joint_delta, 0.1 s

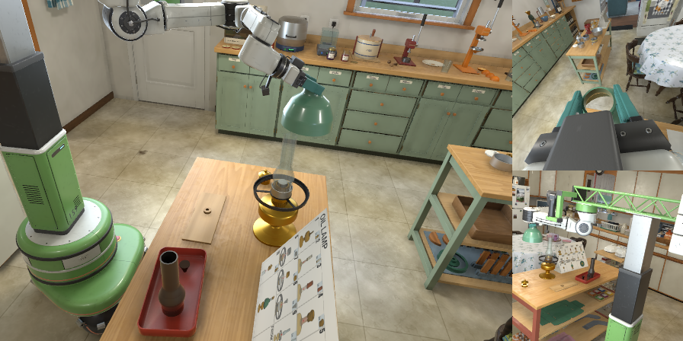R joints -36 93 87 111 -28 -92 -89, 941 -79 490, 87 24 -42, 27 -96 0, 58. Torso joints 611. Base. Camera 783 -1097 840, 0 83 -56, 99 6 9

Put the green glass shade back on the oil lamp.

R550535459487457436501490 T501 B500500500
